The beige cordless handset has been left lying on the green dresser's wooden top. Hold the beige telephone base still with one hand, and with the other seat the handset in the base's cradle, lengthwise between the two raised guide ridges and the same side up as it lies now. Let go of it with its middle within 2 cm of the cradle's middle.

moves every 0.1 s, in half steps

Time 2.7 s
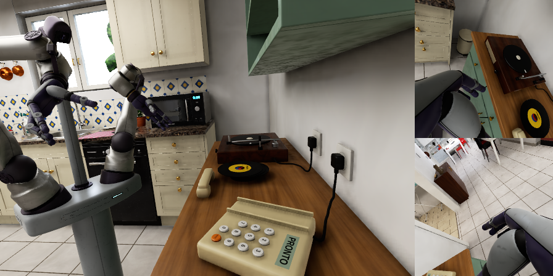C512 R418506381581550469446542427105t516488636i528615637m506616638r482616634 L448524492560556442472447420106t517512636i528385637m505384638r482384634

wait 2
Rr501490502
Rr504459498
Rr506432479
Rr505433459
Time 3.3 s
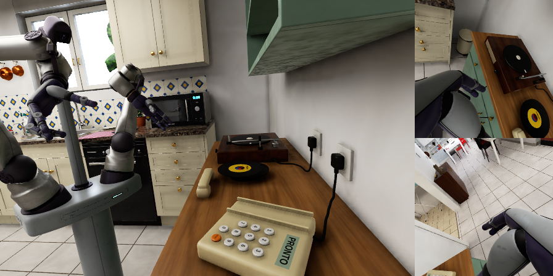C512 R418506381581550469446542427105t516488636i528615637m505616638r486572631 L448524492560556442472447420106t517512636i528385637m506384638r482384634

Rr503461465
Rr501484475
Rr500495488
Li500501500r500501500
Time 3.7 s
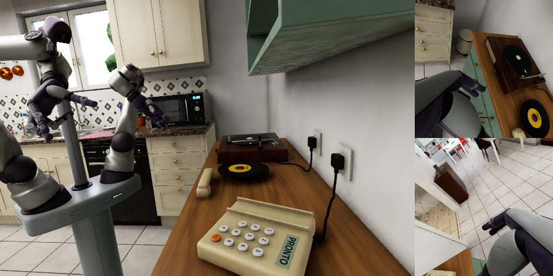C512 R418506381581550469446542427105t517488636i528615637m506616638r489532591 L448524492560556442472447420106t517512636i528385637m505384638r482384634

R504504495496496502500t500506501i499494501m500494500r500499497 L504502493504504501500t500494501i499506501m500506500r501506500
R512508489492492504500t500511501i499489501m500488500 L509504479513510503500t500489501i499511501m500512500r501512500
R519514480486486507500t500512501i499488500m500488500 L514508467522514505500t500488501i499513500m500512500r501512500
R524520474481480510500t500512500i499490499m500488500 L518510460527518505500t500488500i499511500m500512500r501512500
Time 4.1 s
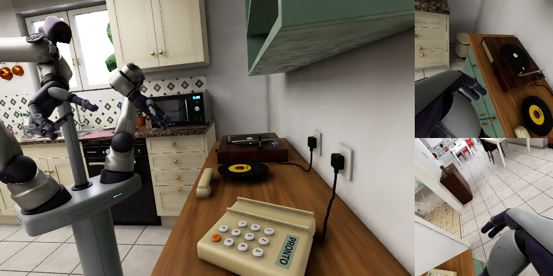C512 R420508379581551471450536421090t517498637i527604638m505605638r489531588 L449525488555562444469453417089t517502637i527396638m505395638r483395634

R528524469479476513500t500511500i499490500m500488500 L520510457529520506500t500489500i499510500m500512500r501512500
R532524467476474514500t500511500i499488500m500488500 L521510455529522506500t500489500i499511500m500512500r501512500
R531524466476474514500t500512500i499488500m500488500 L520510454529522506500t500499500i500499500m500500499r500505500
R530524467477474512500t500511500i499489500m500488500 L520510454530522504500t500490500i500505500m500502500r500504500
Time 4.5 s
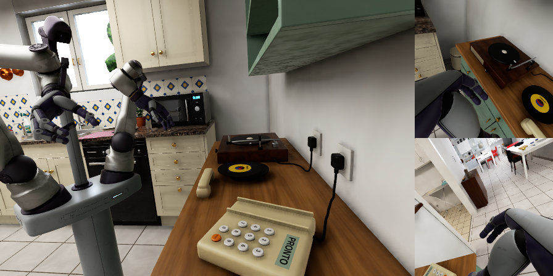C512 R427513372581555477463517409061t517512637i526590638m505590638r489531588 L453528479543576452457470415066t517490637i526407638m505407638r485408634

R532524467477474512500t500510500i499488500m500488500 L521512453530520504500t500499500i500503500m500503500
R531524469476476514500t500509500i500495500m500495500 L520512454527520505500t500497500i500503500r500503500
R532524467474476512500t500507500i499494500m500495500 L521512453529522506500m500501500
R531524469475476511500t500503499i500496499m500496499r500500499 L521512455529522506500t501486498i499507499m500503499
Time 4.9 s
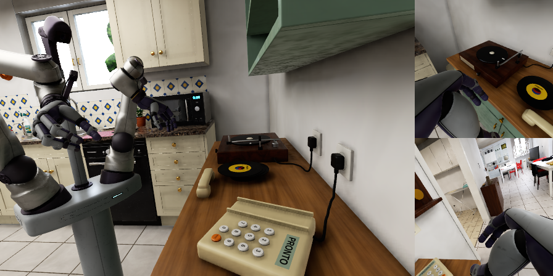C512 R434518365579559482481497402039t517524637i525580638m506580638r489531588 L457531469532588464444487418061t517487637i526409638m506410638r485411634

R532524467477474512500t501513497i499489498m500490497r500499496 L521514453530520504500t500499500i500503500m500503500
R531524469477474512500t500502500i500498500m500499500r500500499 L520514454530520504500t500493499i500505499m500505500
R532524467477474512500t500509498i500496499m500497499r500499498 L520514454529522506500t499505500i500499500m500501500
R534524468477476512500t499495501i500505501m500504501r500501502 L521514455529522506500m500499500
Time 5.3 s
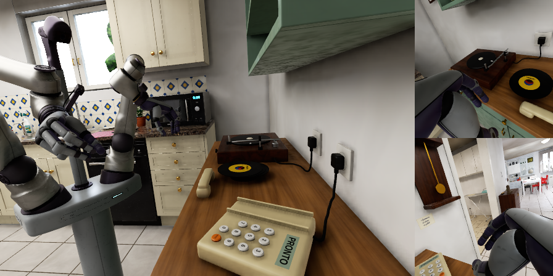C512 R441524358576563487501479402026t517531636i524573637m506574637r489530586 L462534460524595481432502427049t517480636i526415638m506414638r485411634

R534524468474476512500m500503501 L521514453529522506500
R533526470474474512500 L521516453529520506500
R533526470475474511500r500500501 L520516454527520505500
R534526468477476512500 L521516453530522504500
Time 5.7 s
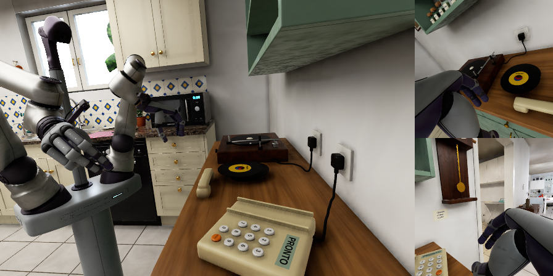C512 R448530352572568489523462410034t516527636i525577638m506577638r489531588 L466538451517599499421513440055t516484636i526413638m505412637r485411634

R534526471477476512500 L520516454529522506500
R533526470477474512500 L520518454529522506500
R533526473477474512500 L520518457527520505500
R531526471475476511500 L521520455527520505500
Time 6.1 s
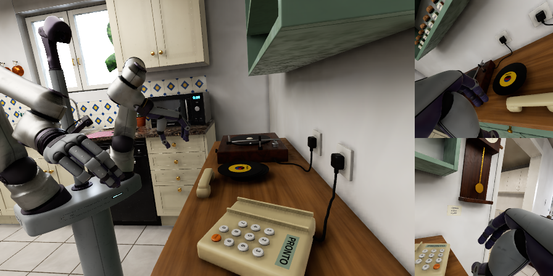C512 R455536345567574490543451424034t516526636i525577638m505577638r489531588 L470541442514597519412521457055t516484636i526413638m505412637r485411634

R533528473475476511500 L521522455530522504500
R533526473475476511500 L521522455530522504500
R534530474476474514500 L521522455529522506500
R534530474476474514500 L522522458529522506500
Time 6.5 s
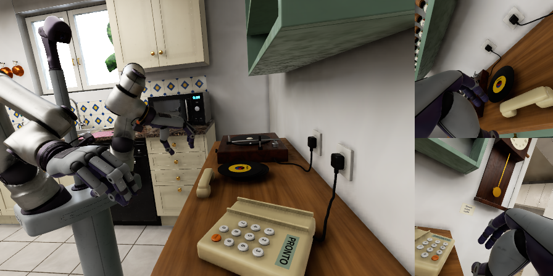C512 R461542340563577489558444441034t516526636i525577638m505577638r489531588 L475545434514592536406524475055t516484636i526413638m505412637r485411634

R533530476475474511500 L523524457529522506500
R532528477477476509500 L523524459529522506500
R531528481480478509500 L523524462529520503500
R528530482481482507500 L523528462529520503500
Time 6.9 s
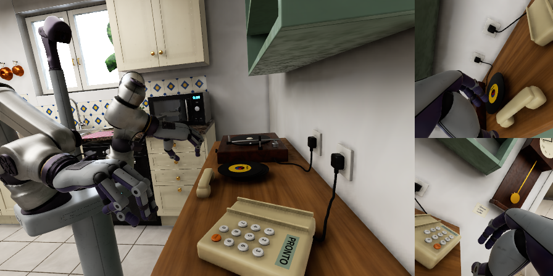C512 R469550335557581486574442466034t516526636i525577638m505577638r489531588 L481550425517582555402522498055t516484636i526413638m505412637r485411634

R526530485485486506500 L524530465529522506500
R523528488491490505500 L526530469529522506500
R515520494496494502500 L526532475527520505500
R507508498 L525532482523518504500
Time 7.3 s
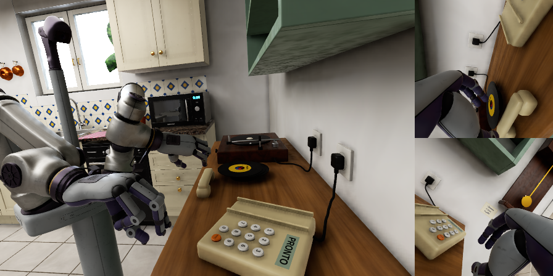C512 R474555332555582485579443477034t516526636i525577638m505577638r489531588 L486557419523569569403516517055t516484636i526413638m505412637r485411634

R501502498498500499500 L526532493519514502500
L526532500516512503500
L517524504509508502500
L509512502
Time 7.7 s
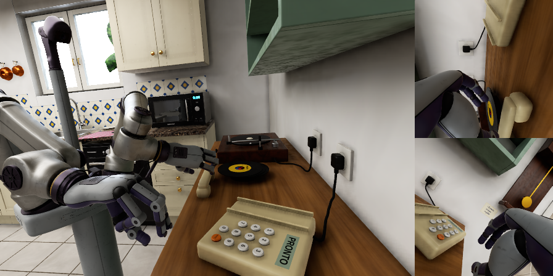C512 R474556332555582484579442477034t516526636i525577638m506577638r489531588 L491563419528561574404511527055t516484636i526413638m506412637r485411634

L502502501500500500500
L500500500
hold
L502506507
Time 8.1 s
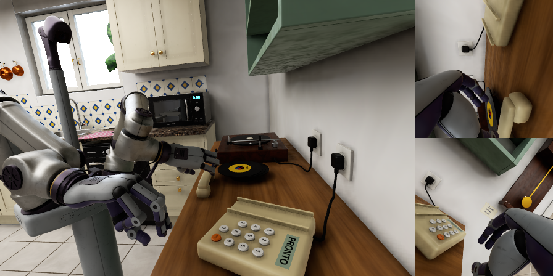C512 R474556332555582484578442477034t516526636i525577638m505577638r489531588 L492563419528561574404511527055t516484636i526413638m505412637r485411634

L503516515t500499500
L505526525t500496500i500504500m500505500r500505500
L505534528501502498500
L505534528t500499500i500501500m500499500
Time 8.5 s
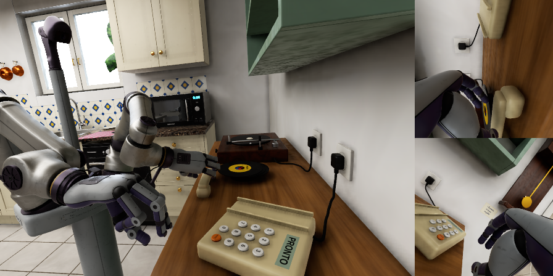C512 R474556332555582484578442477034t516526636i525577638m505577638r489531588 L493569424529560574405511528048t516481636i525416638m506416637r485415634

L505530525t500495500i500503500m500500499r500505500
L503524521t500499500m500503500r500503500
L503518515t500496500i500505500r500505500
L502512510t500497500i500505500m500504501r500505500
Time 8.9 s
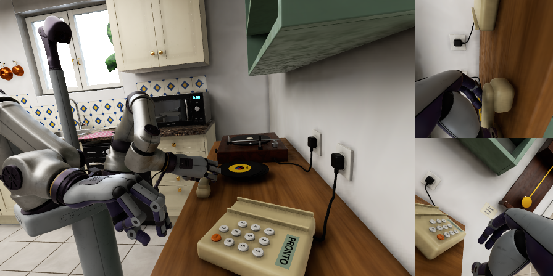C512 R474556332555582484578442477034t516526636i525577638m506577638r489531588 L494574428529560574405511528042t517478637i525420638m506418637r486421634

Lt500496500i500505500m500504500r500505500
Lt500497500i500505500m500505500r500505500
Lt500497500i500505500m500505500r500505500
Lt500497500i500505500m500504500r500505500
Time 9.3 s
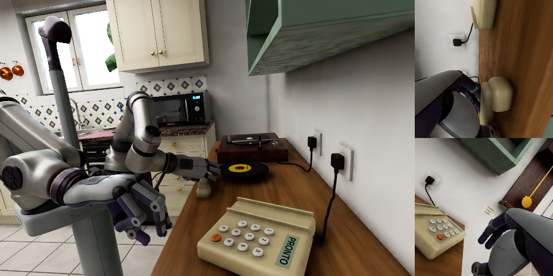C512 R474556332555582484578442477034t516526636i525577638m505577638r489531588 L494574429529560574405511528033t517475637i524427638m505424638r486427634

Lt500496500i500505500m500505500r500505500
Lt500501500i500505500m500505500r500505500
Li500501500m500504500r500505500
Lm500505500r500505500
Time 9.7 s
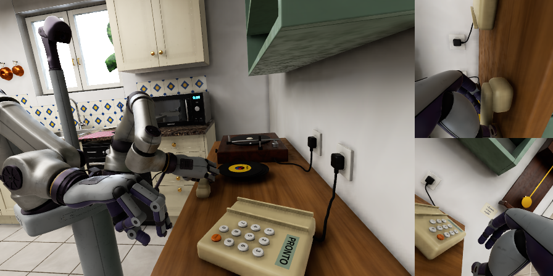C512 R474556332555582484578442477034t516526636i525577638m506577638r489531588 L494574428529560574405511528029t517475637i524430638m506430638r487434634

Li500499500m500505500r500505500
Lt500497500i500502500m500499500r500501500
Lt501490499i500505499m500500499
Lt501485497i499508498m500502498
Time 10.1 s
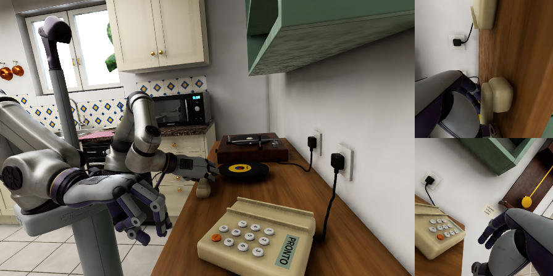C512 R474556332555582484578442477034t516526636i525577638m505577638r489531588 L494574429529560574405511528026t517473637i524431638m505430638r487436634

Lt501487497m500504498
Lt501487497i499509497m500506498r500501500
hold
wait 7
L498476493
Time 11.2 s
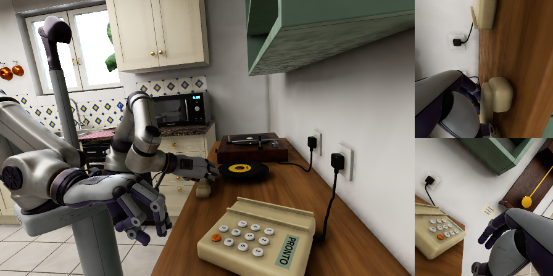C512 R474556332555582484578442477034t516526636i525577638m506577638r489531588 L494574428529560574405511528025t517473637i524431638m506431637r487436634

L498452483500502500500
L503444471500512500500t500486497i499509498
L509448464500524500500
L512460466500532500500t500484496i499510497m500506498
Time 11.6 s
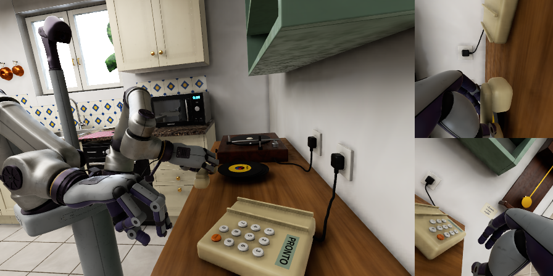C512 R474556332555582484578442477034t516526636i525577638m506577638r489531588 L495563422538561570409511539025t517473637i524432638m506431638r487436634

L510476472498536499500t501482496i499511497
L510482475500538497500t501481495i499511496m500507498
L510484475500540497500
L512486476497538497500t501482495
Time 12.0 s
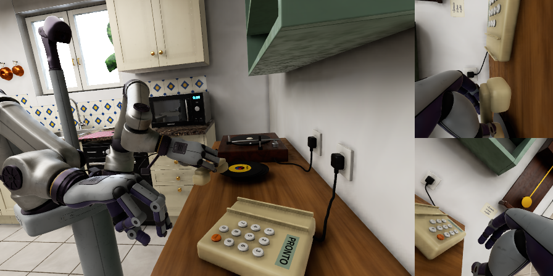C512 R474556332555582484578442477034t516526636i525577638m506577638r489531588 L498559415557560556424512564024t517472637i524432638m506431638r487436634

L511488478497538497500
L512490476497538497500
L515490476495538496500
L515490476495538496500
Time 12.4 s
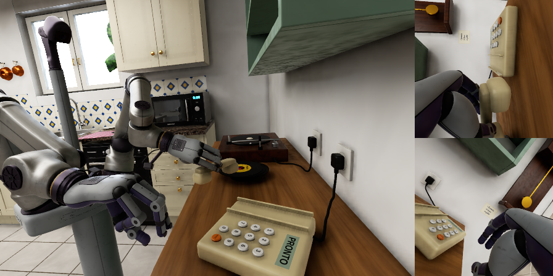C512 R474556332555582484578442477034t516526636i525577638m505577638r489531588 L502557409572559536445516582024t517472637i524432638m505431638r487436634

L515492479494538495500
L516492477493538496500
R500500503 L516494477493538496500
R505502512 L518494478491538495500
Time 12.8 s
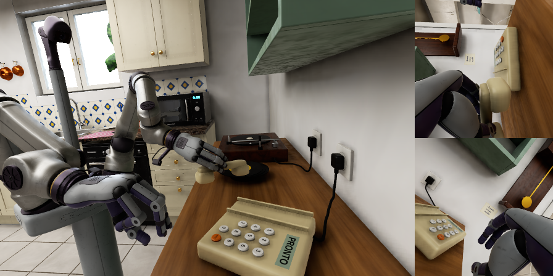C512 R474556332555582484578442477034t516526636i525577638m506577638r489531588 L506556403581558512471522593024t516472637i524432638m505431638r487436634

R511504522 L518494478490538497500
R519506531 L518496478490538497500
R522508536 L518496478490538497500
R525510544 L521496478491538498500
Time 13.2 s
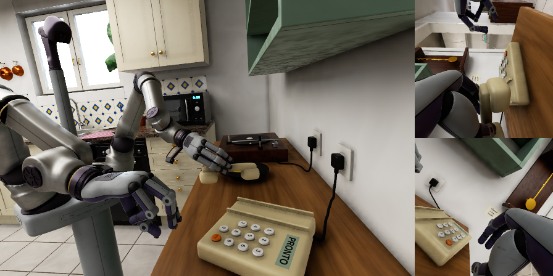C512 R478557340556582484578442477034t516526636i525577638m505577638r489531588 L510555397581556484499529596024t516472637i524432638m506431638r487436634

R528512551 L522496477491538498500
R529514555 L522498477493538499500
R531514554 L522496477494538501500
R533516554 L523496475494540501500
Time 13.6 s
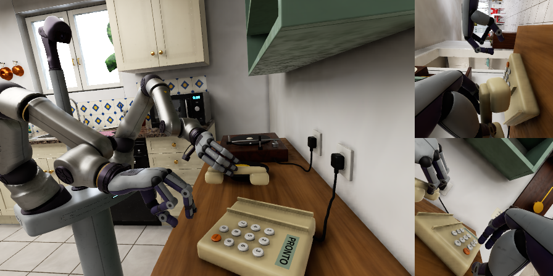C512 R485560351556582484578442477034t516526636i525577638m505577638r489531588 L514554392573556460525532591024t516472637i524432638m506431638r487436634

R533516551502498501500 L522496474497538500500
R531518547 L520498473501538498500
R530516543 L521496471503538497500
R528518539 L523498469505536497500
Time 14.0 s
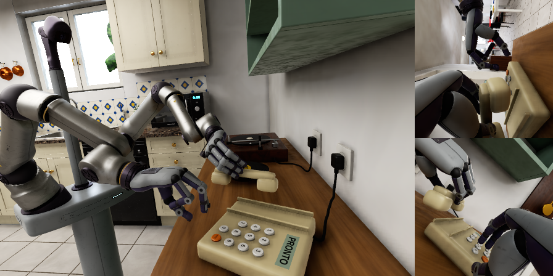C512 R491564361555582485579443477034t516526636i525577638m506577638r489531588 L518554385560556443550529582024t516472637i524432638m505431638r487436634

R524516530 L522498467509534495500
R521520522 L523500462515524492500
R520518517 L526500456519514490500
R518518510 L523498457516506490500
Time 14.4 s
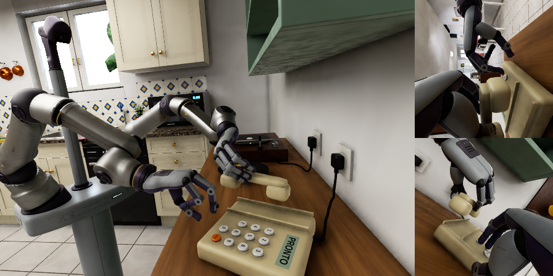C512 R495567366555582485579443477034t516526636i525577638m506577638r489531588 L522554377555560441562518576024t516472637i524432638m506431638r487436634

R515516504 L521500465510502490500
R507510501 L512498476505500494500
hold
hold
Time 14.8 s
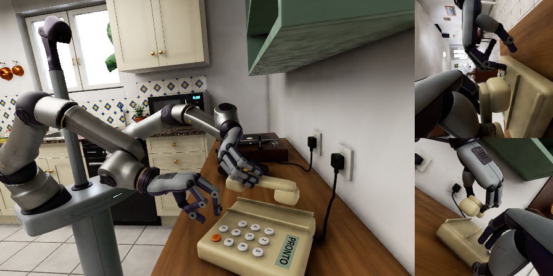C512 R497570366555582485579443477034t516526636i525577638m505577638r489531588 L526554372557561445563510577024t516472637i524432638m506431638r487436634

hold
hold
R502500501
R508504499499500502500 L500500500
R515512497
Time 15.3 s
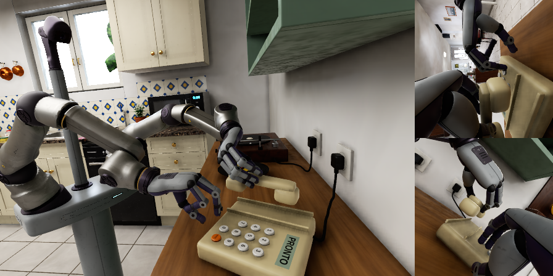C512 R497570366555582485579443477034t516526636i525577638m505577638r489531588 L526554372557560445563510577024t516472637i524432638m506431638r487436634

R515520497
R513524497
R508522496498500499500
R504522498
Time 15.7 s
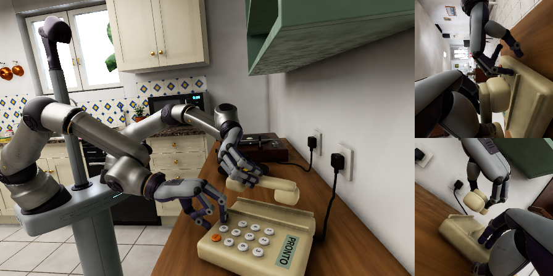C512 R501574366555582484579443478034t516526636i525577638m506577638r489531588 L526554372557560445563510577024t516472637i524432638m506431638r487436634

R500520500
hold
R499516502m500499501
Ri500499500m500498501
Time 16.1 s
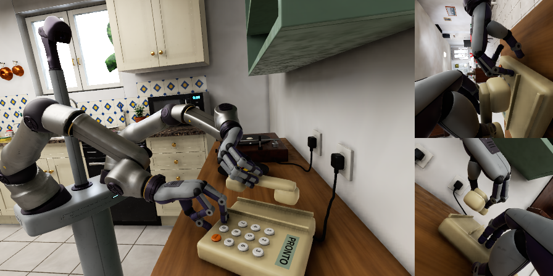C512 R501575366556581483578441479035t516526636i525578638m505578638r489531588 L525554372557560445563511577024t516472637i524432638m505431638r487436634

hold
hold
L503506497497500500500
Rm500497500 L506514492496500499500
L508522491494500498500
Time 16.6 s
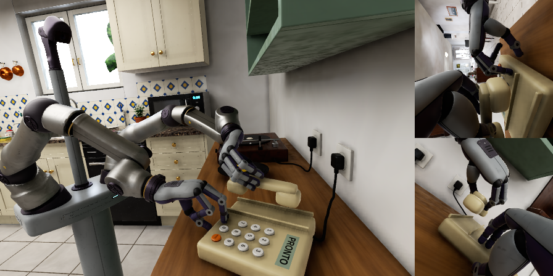C512 R501575366556581483578441479035t516526636i525577638m505578638r489531588 L526556371558559443563512577024t516472637i524432638m506431638r487436634

R500514500i500498499 L508524491493498496500
L508528494494498498500
Ri500498500m500497500 L505526494496500499500
L505524497
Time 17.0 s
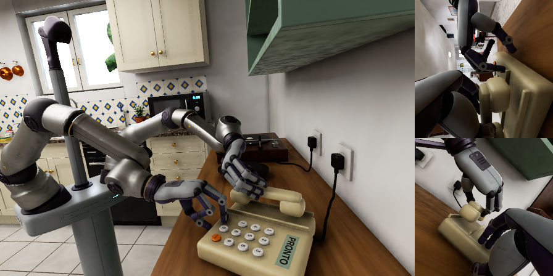C512 R501574366556581483578441479034t516526636i525577638m506577638r489531588 L528561370558556441563514576024t516472637i524432638m505431638r487436634

R499514502m500497500 L503522497
Ri500499500 L503520497i499510497m500508496
R499512502 L501516498
Rm500496500 L503510500
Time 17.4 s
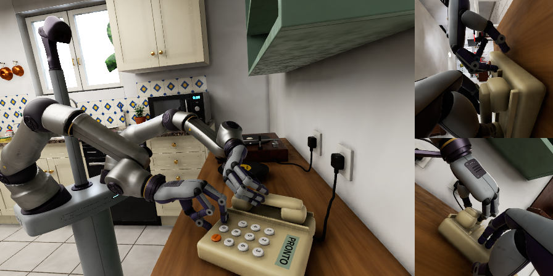C512 R501574366556581483578441478034t516526636i525577638m506578638r489531588 L528565370559556441563514576024t516472637i524432638m506431638r487436634

L500506500
Rm500496500 L500506500
L500506500
Rm500496500
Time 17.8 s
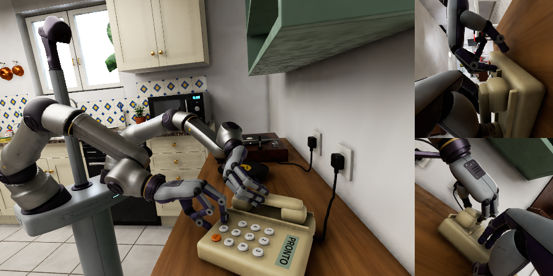C512 R501574366556581483578441479034t516526636i525577638m506577638r489531588 L528565370559556441563514576024t515472636i524432638m506430638r487436634

hold
L500500500500500500500
hold
Rm500496499
hold
L500500500
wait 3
Lt503483496m500508497
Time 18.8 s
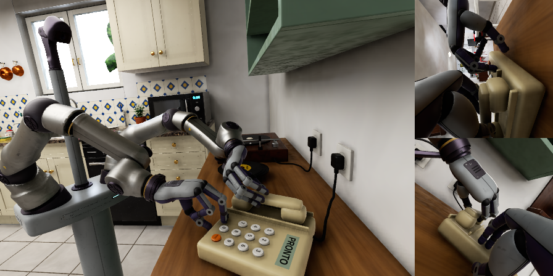C512 R501574366556581483578441479034t516526636i525577638m506577638r489531588 L528565370559555441563514576024t516472637i524432638m506430638r487436634

Lt501492499i500505499m500504499
Lt499500500i500499500m500499500
Ri500500499 Lt500501500r500499500
Rm500496499 Lt500501500i500498500m500498500r500498500
Lt500502500i500498500m500498500r500497500
Lt500503500i500497500m500497500r500496500
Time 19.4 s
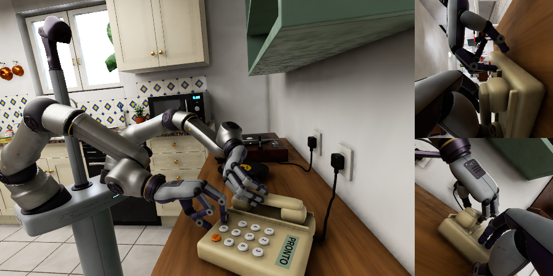C512 R501574366556581483578441479034t516526636i525577637m506577638r489531588 L528565370559556441563514576029t516474637i524429638m505428638r487435634

Ri500500501m500495499 Lt500508500i501489500m500491500r499491500
Lt501506500m500491500r499485500
Lt501502500r499487500
hold
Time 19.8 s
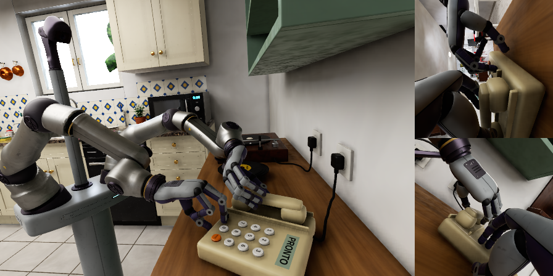C512 R501574366556581483578441479034t516526636i525577638m506577638r489531588 L528565370559556441563514576045t516480637i525419638m505418638r486420634

hold
Lt500499500i500501500m500501500
L496496502t500503500i500496500m500496500r500496500
L488488508m500496500
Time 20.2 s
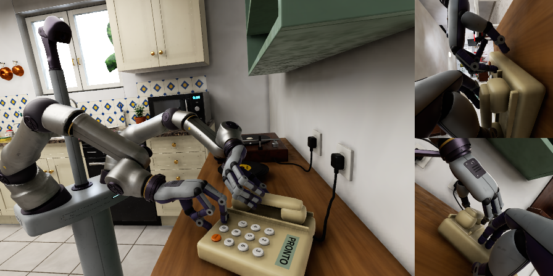C512 R501574366556581483578441479034t516526636i525577638m505577638r489531588 L527564370559555441563514576048t516481637i525416638m505416638r485416634

R493506502 L478474518
R485494506 L470460527
R474476507m500494498 L465450536
R464458506m500497499 L461448543
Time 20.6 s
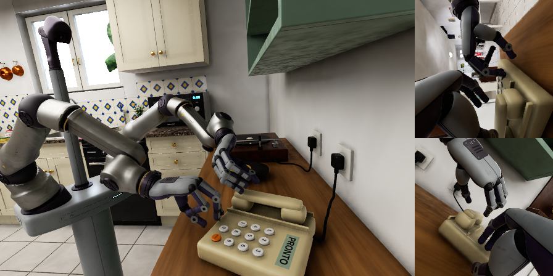C512 R497571366555582484579442478032t516526636i525577638m505572637r489531588 L521556376559555441563515576051t516482637i526414638m506414638r485414634

R452446502m500503501 L462446552
R447446498m500504501 L465454554
R450452495m500504501 L471462551
R454462493 L477470546
